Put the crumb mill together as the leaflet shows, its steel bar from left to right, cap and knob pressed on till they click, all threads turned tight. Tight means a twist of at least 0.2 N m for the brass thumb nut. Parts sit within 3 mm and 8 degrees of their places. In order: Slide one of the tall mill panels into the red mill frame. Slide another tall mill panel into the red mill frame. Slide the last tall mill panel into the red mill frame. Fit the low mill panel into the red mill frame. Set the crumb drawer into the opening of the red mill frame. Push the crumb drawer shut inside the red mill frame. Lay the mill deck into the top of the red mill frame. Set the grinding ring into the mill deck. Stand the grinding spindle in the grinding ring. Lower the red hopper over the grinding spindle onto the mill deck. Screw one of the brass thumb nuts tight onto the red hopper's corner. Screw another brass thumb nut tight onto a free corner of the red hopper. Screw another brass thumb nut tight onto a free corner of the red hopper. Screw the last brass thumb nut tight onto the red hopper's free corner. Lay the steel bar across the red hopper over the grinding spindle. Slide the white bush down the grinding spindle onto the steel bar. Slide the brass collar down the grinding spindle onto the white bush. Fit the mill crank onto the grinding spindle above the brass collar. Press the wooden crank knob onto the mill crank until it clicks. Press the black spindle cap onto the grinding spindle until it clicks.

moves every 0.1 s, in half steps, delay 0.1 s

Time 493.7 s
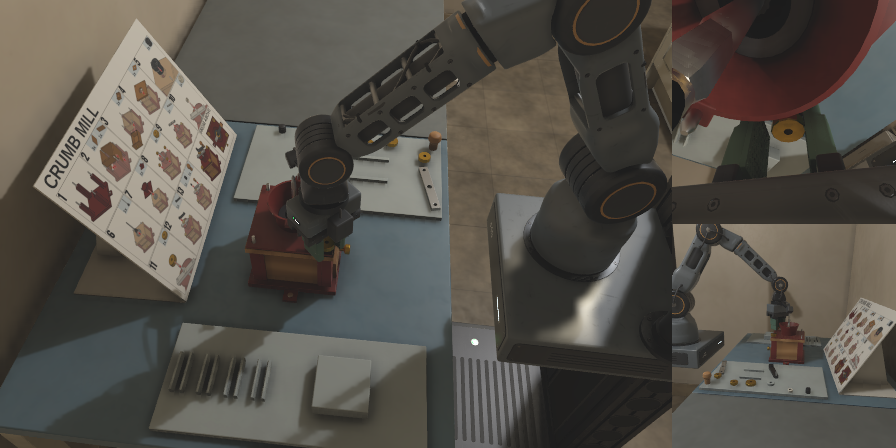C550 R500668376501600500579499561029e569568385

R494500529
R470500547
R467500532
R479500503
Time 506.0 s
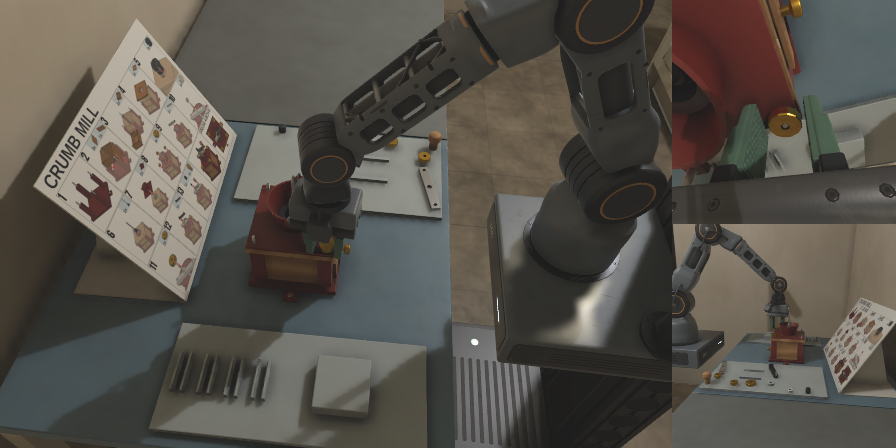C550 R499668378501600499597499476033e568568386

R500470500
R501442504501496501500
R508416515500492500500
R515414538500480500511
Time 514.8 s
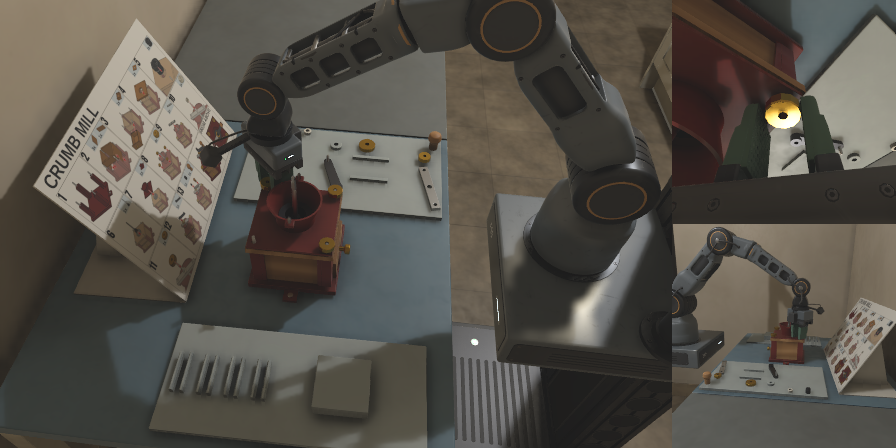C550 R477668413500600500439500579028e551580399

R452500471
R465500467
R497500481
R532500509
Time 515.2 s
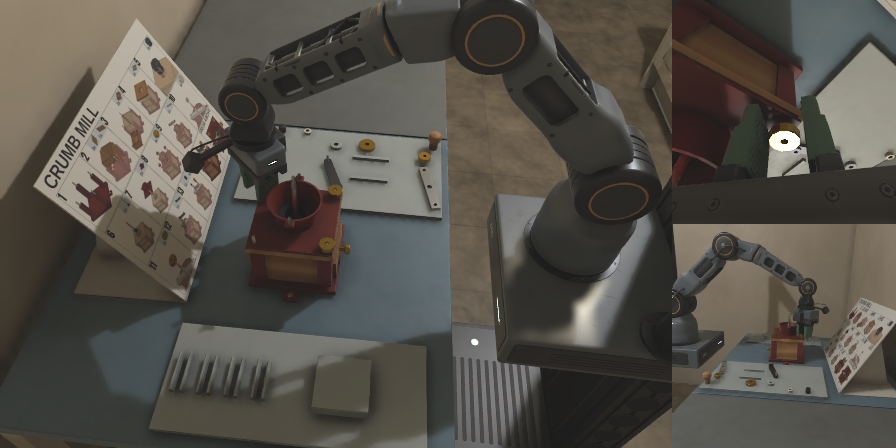C550 R471668408501600500439501579028e548583397

R547500530
R532500533
R502498520
R468500491
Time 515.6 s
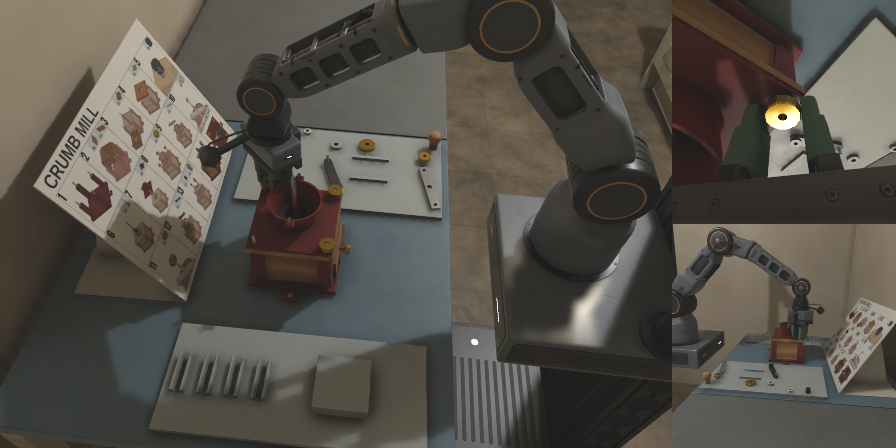C550 R477668413500600500439500579028e551580399

R452500471
R466500469
R497500481
R532500509
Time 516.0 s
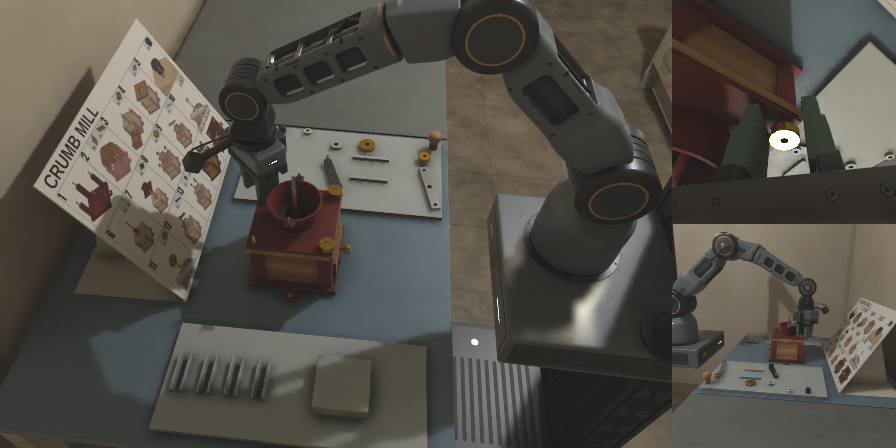C550 R471668408501600500439501579028e548583397

R547500530
R532500533
R502498520
R468498491
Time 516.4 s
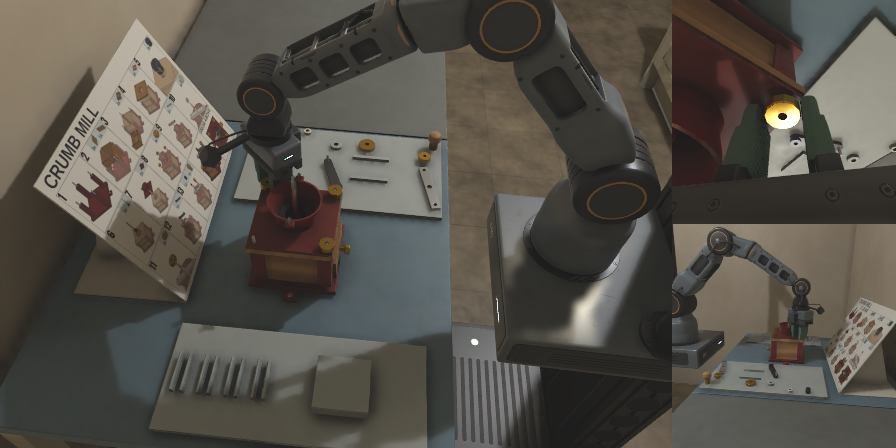C550 R477668413500600500439500579028e551580399

R450500469
R465500467
R497500481
R532500509
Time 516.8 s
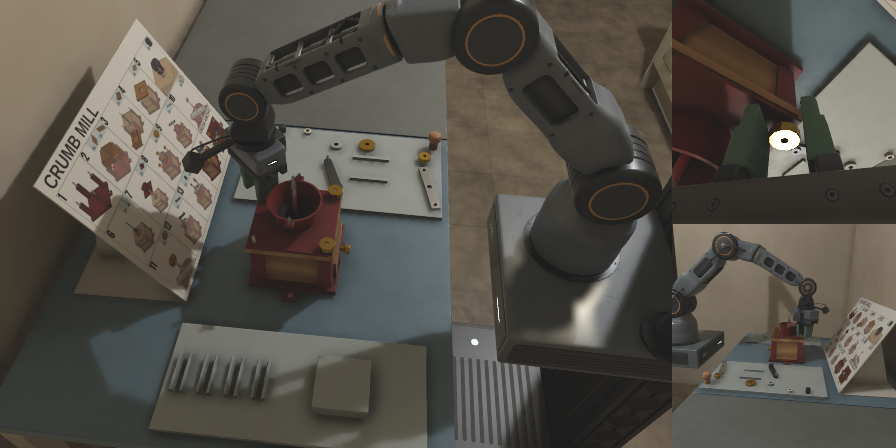C550 R471668408501600500439501579028e548583397

R547498530
R534500534
R502498520
R468500491
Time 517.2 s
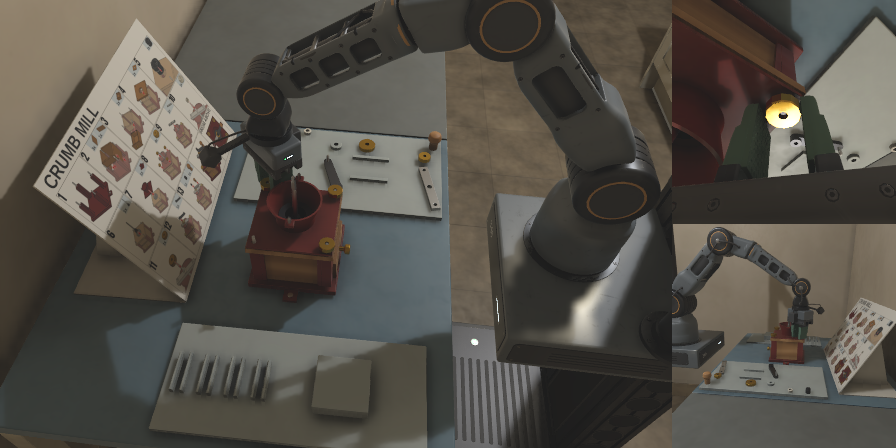C550 R477668413500600500439500579028e551580399

R452500468
R465500467
R497500481
R532500509
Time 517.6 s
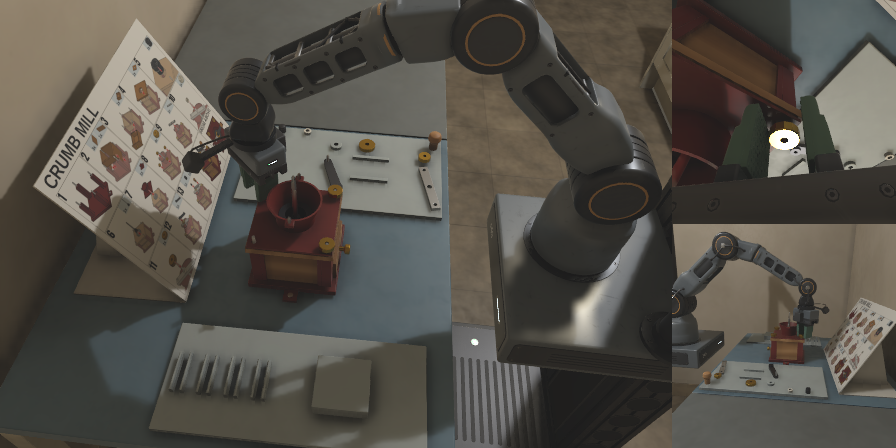C550 R471668408501600500439501579028e548583397

R547498530
R534500531
R502500520
R468500491
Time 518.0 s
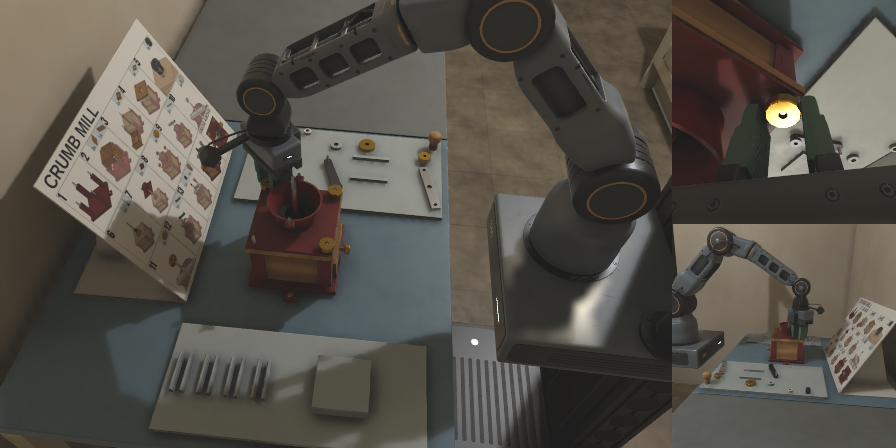C550 R477668413500600500439500579028e551580399

R452500471
R466500469
R497500481
R532500509
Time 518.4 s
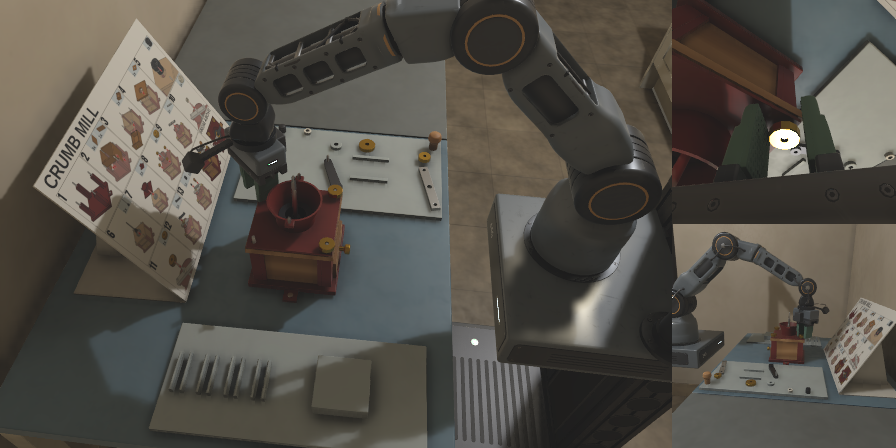C550 R471668408501600500439501579028e548583397

R547498530
R534498534
R502498520
R468500491
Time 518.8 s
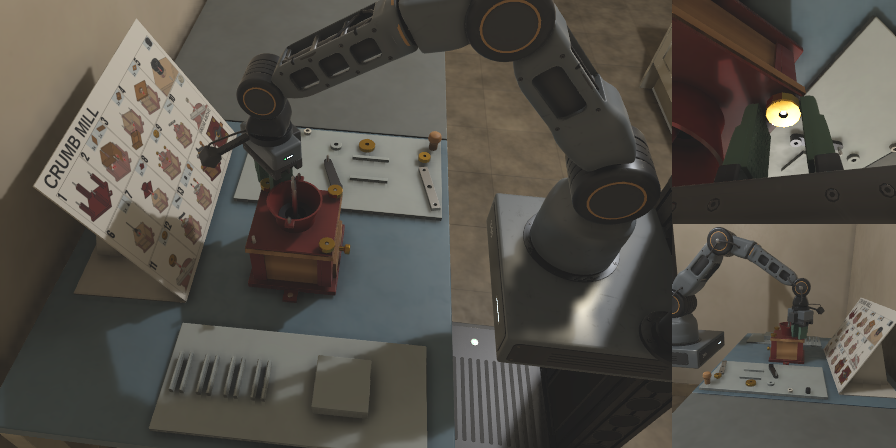C550 R477668413500600500439500579028e551580399

R452502468
R465502467
R497500481
R532500509
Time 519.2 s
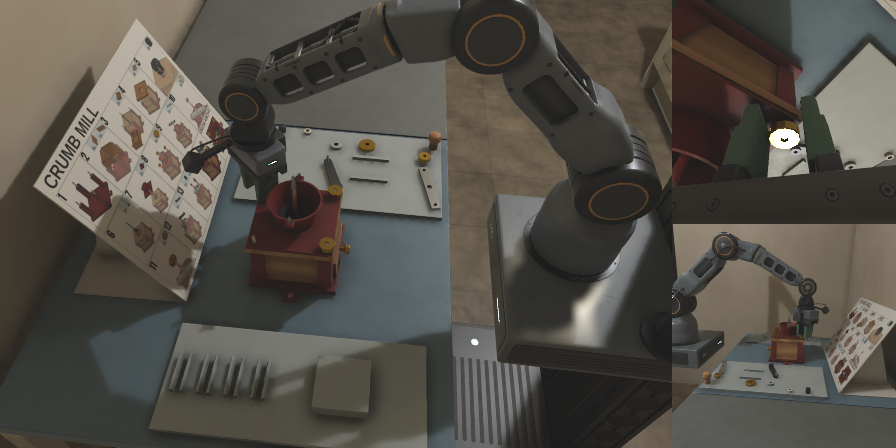C550 R471668408501600500439501579028e548583397

R548498532
R534500531
R503500519
R466500493
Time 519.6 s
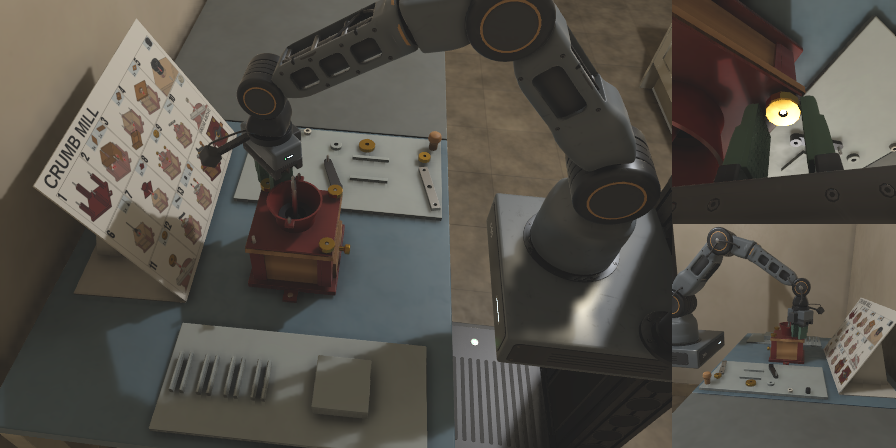C550 R477668413500600500439500579028e551580399

R452500471
R466500469
R497500481
R532500509
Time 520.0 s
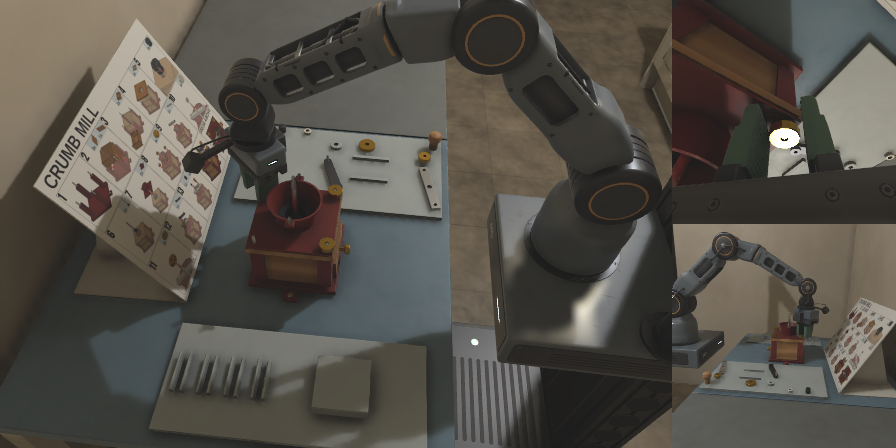C550 R471668408501600500439501579028e548583397

R547498530
R532498533
R502498520
R468500491
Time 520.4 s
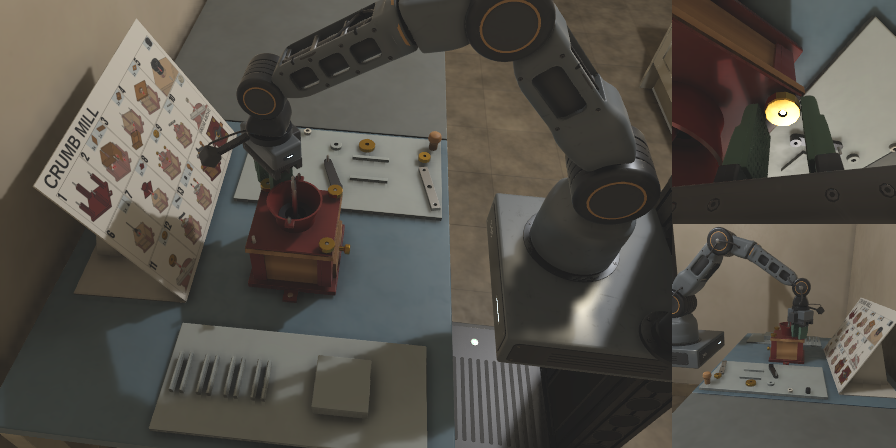C550 R477668413500600500439500579028e551580399

R450502469
R466500469
R494500481
R517500504
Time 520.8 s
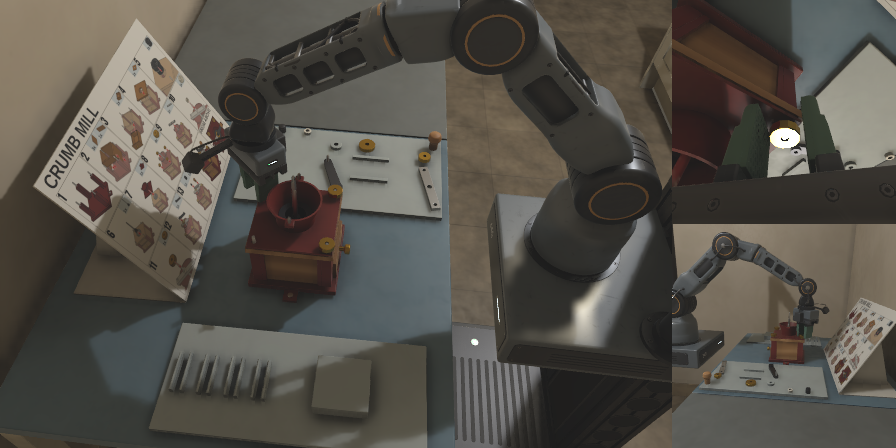C550 R471668408501600500439501579028e548583397

R520500519
R513500518
hold
R500500500
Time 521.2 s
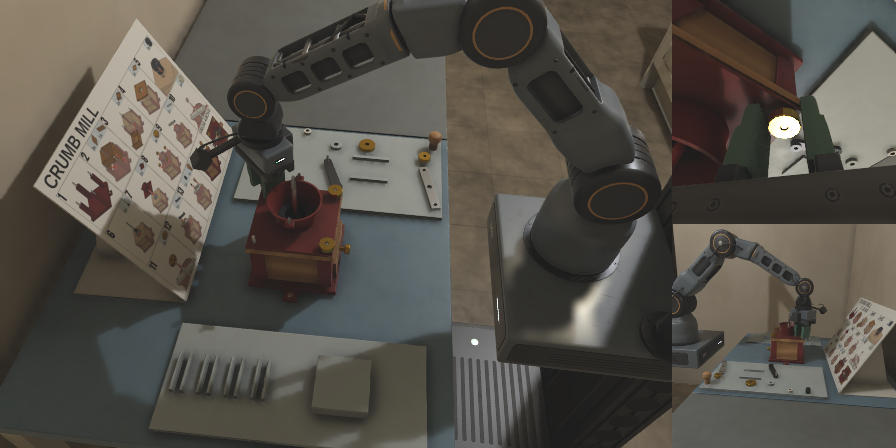C550 R474668410500600500439500579028e550581398

hold
R500500500500494500500
R500500500500456500500
R500500500500416500500
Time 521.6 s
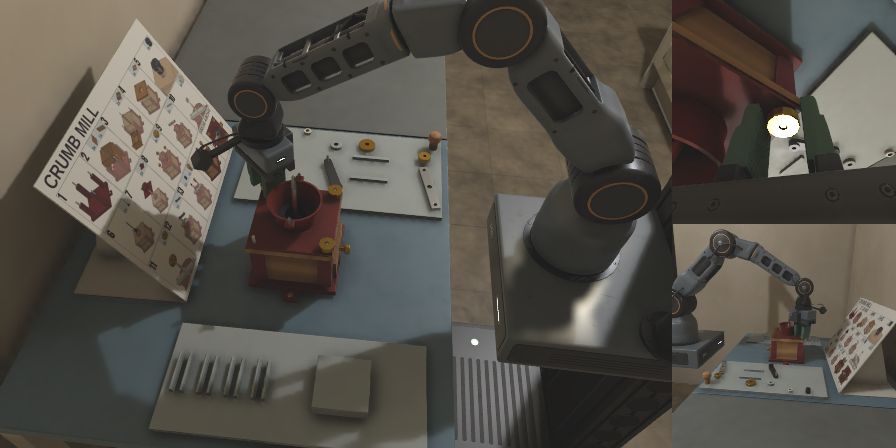C550 R474668410500600500429500570028e550581398

R500500500500398500500
R500500500500396500500
R500500500500396500500
R500500500500394500500
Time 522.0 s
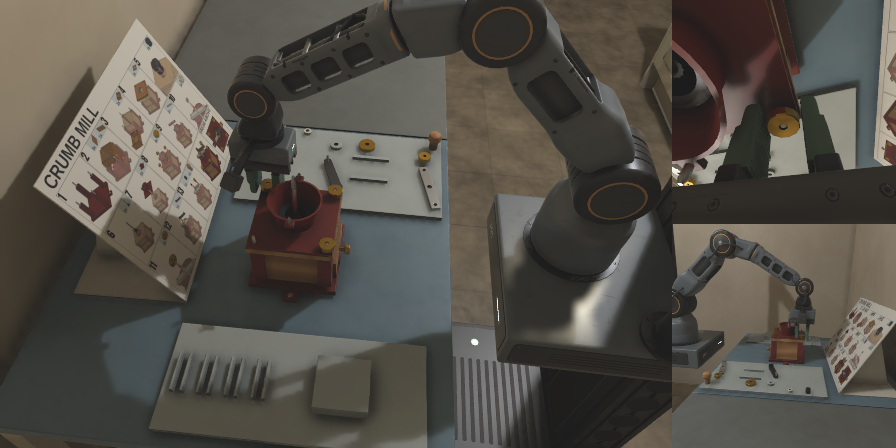C550 R474668410500600500400500501028e550581398

R500500500500394500500
R500500500500394500500
R500500500500394500500
R500500500500402500500
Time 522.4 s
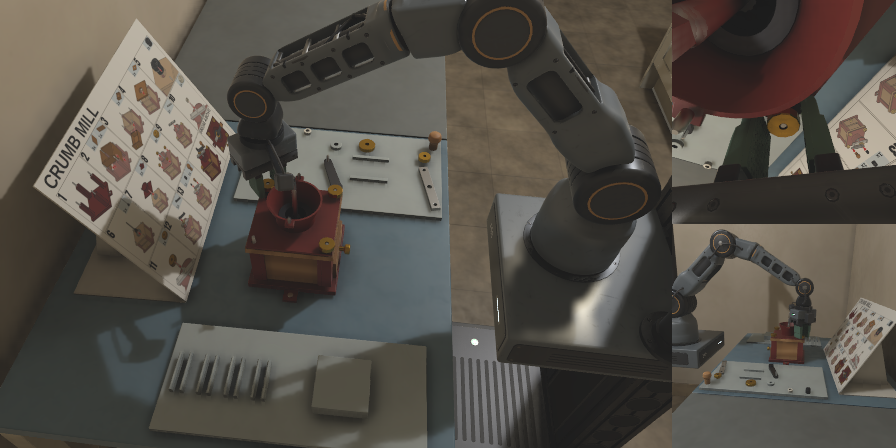C550 R474668410501600500429500429028e550581398

R500500500500438500500
hold
hold
R500500500500500500484
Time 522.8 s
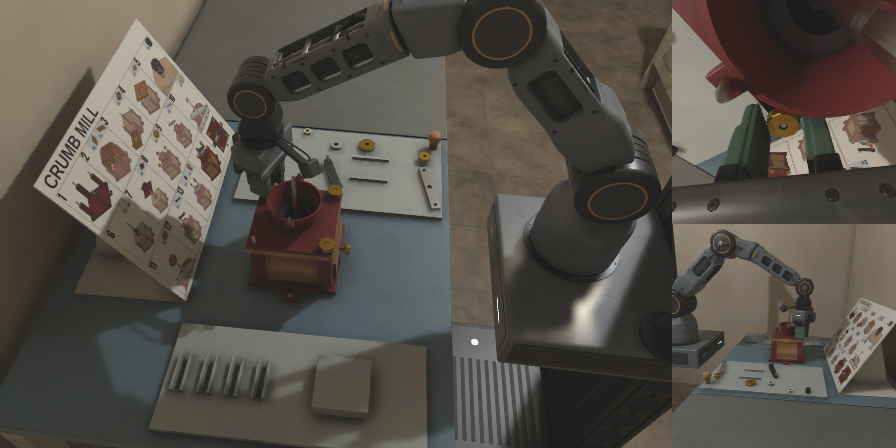C550 R474668410501600500451500413028e550581398

hold
hold
hold
R500500500500508500500
R500500500500546500500
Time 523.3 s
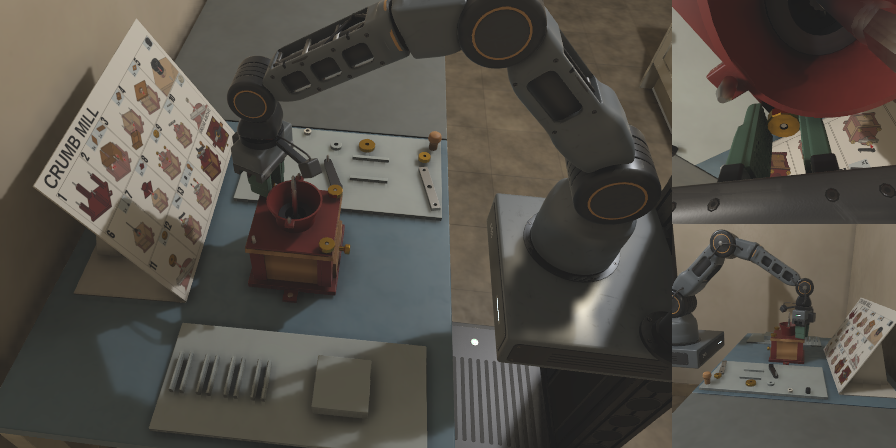C550 R474668410501600500451500413025e550581398

R500500500500586500500
R500498500500606500500
R500498500500610500500
R500500500500610500500
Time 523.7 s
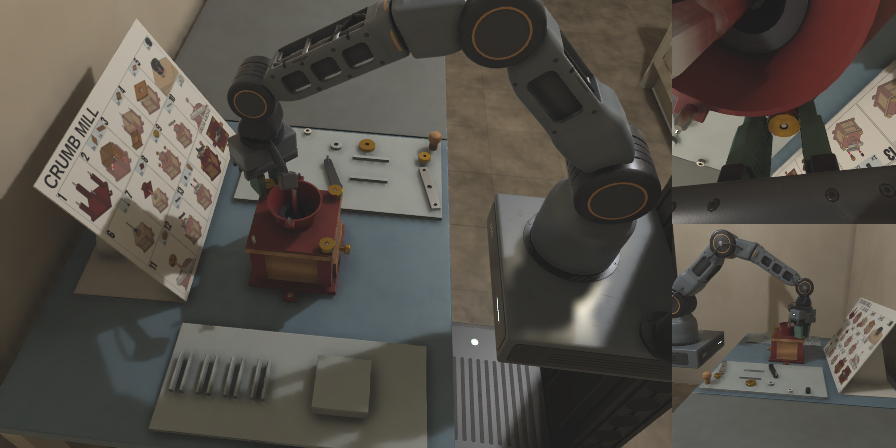C550 R474668410500600500405500468023e550581398

R499500499500610500500
R499500499500612500500
R499500499500612500500
R499500501500612500500
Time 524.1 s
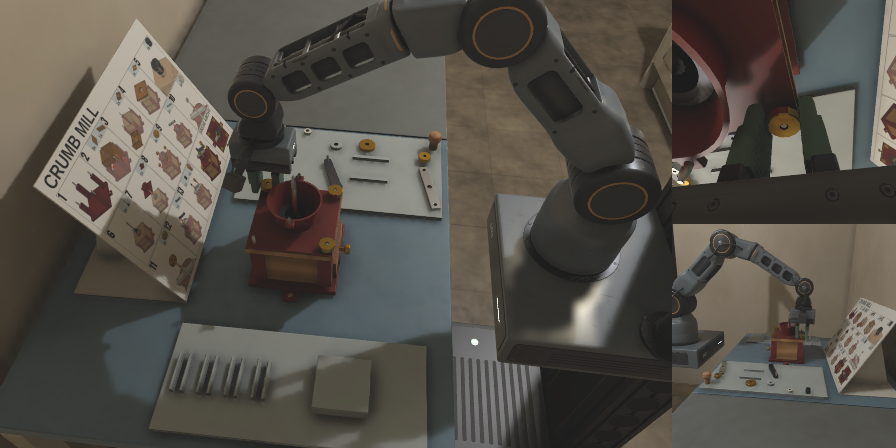C550 R474668410500600500407500537025e550581398

R499500501500604500500
R500500500500566500500
R500500500500526500500
hold
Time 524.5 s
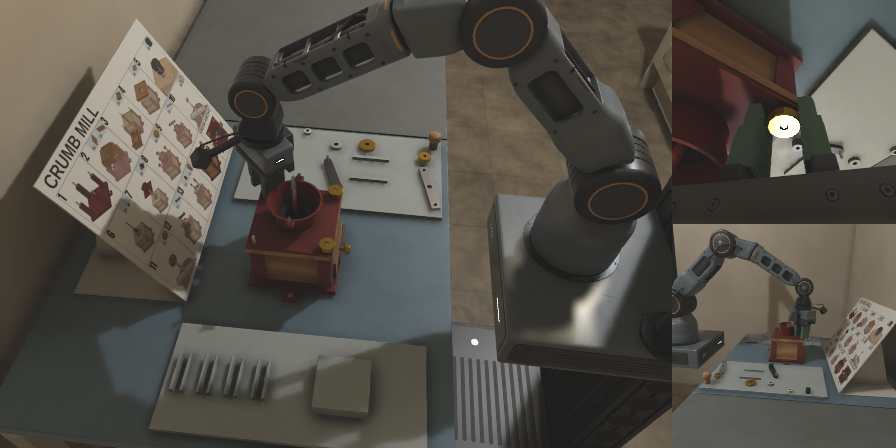C550 R474668410500600500444500583025e550581398

R500500503
R500500503500506500500
R500500503500530500500
R500500503500550500500
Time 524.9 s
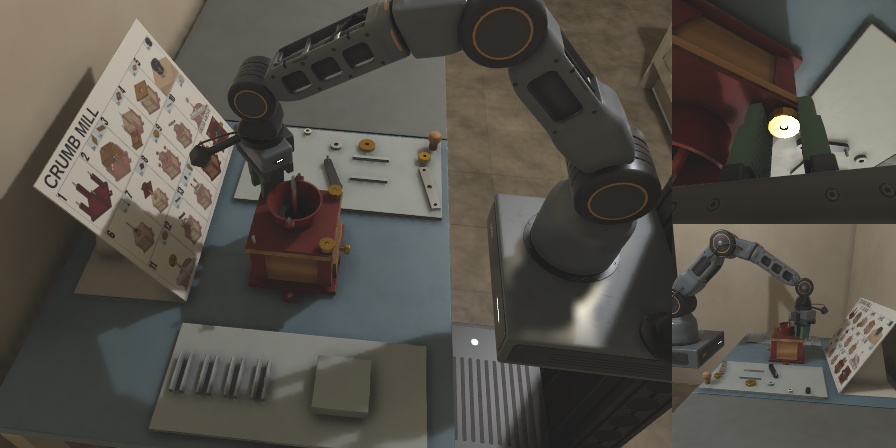C550 R474668410500600500448500585025e550581398

R499500501500540500500
hold
hold
hold
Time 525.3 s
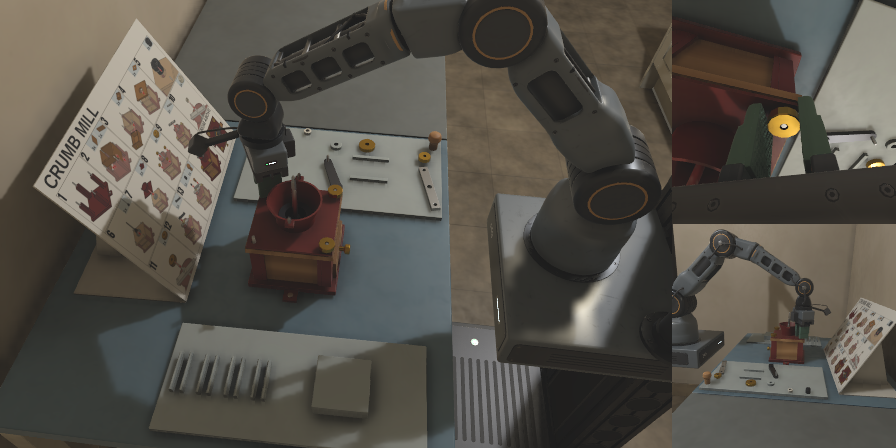C550 R474668410500600499468501595024e550581398

R499500501500500500510
R499500501500500500507
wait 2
R500500500
hold
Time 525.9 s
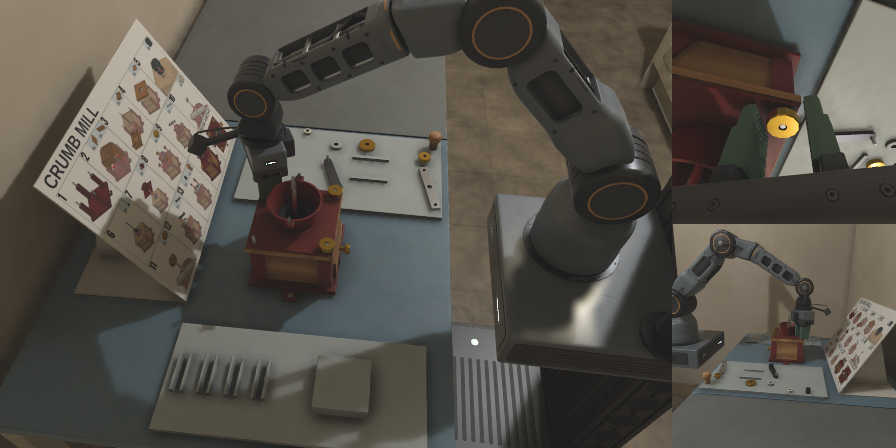C550 R474668410500600499468501595034e550581399

R501488499
R500470500
R511446506500494500500
R532428517500486500500
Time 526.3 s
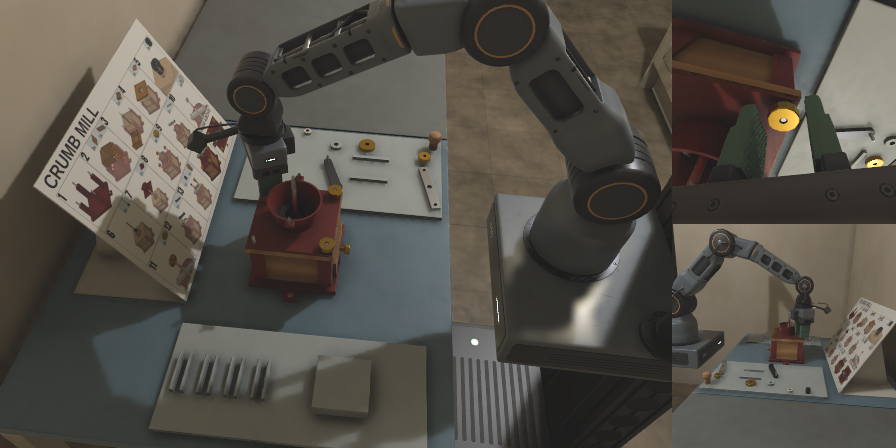C550 R474664410500600499467501595031e552579398

R558436531500476500511
R580466546500468500500
R591496552501462499500
R595514554501460499500
